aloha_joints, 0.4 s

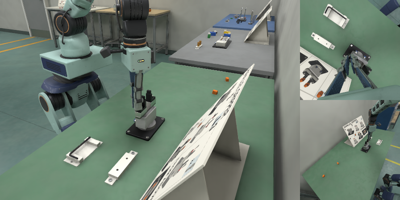R joints -12 39 -40 95 28 57 84, 530 -150 122, 0 -1 -100, -85 52 0, 8. Torso joints 386. Base. Camera 919 -599 455, -53 70 -48, 80 60 0
[-0.210, 0.676, -0.702, 1.651, 0.493, 1.000, 1.460, 0.06, 0.386, 0.000, 0.000, 0.000]

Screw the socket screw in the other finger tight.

[-0.204, 0.677, -0.695, 1.644, 0.489, 1.006, 1.445, 0.11, 0.386, 0.000, 0.000, 0.000]
